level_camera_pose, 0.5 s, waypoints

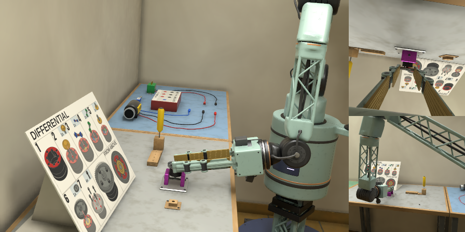R 59 509 1259, -97 21 10, -10 0 -100, 50. Base. Camera 584, 2 28 96, 100 -7 0
R515627565403521510490500400050 B500500500

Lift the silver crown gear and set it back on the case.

R515619566403521510490500400041
